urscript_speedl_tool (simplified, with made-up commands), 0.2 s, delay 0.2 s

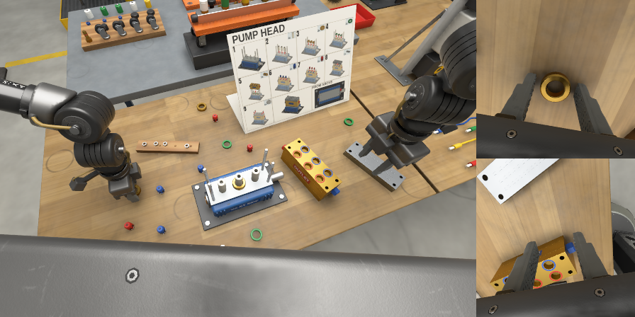R 328 479 265, 0 100 0, 34 0 -94, 44. L -304 605 242, -8 100 -3, -34 0 94, 49. Base. Head 3 60. Camera 620, 0 87 50, 100 0 0

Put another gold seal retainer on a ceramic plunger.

right: speedl(in_tool([0.000, 0.000, 0.000, 0.00, 0.00, 0.00]), a=5)
right: rq_move(154)
left: speedl(in_tool([0.001, -0.004, 0.001, 0.00, 0.00, 0.00]), a=5)
left: rq_move(254)
set_base([0.000, 0.000, 0.00])
set_head([0.00, 0.00])
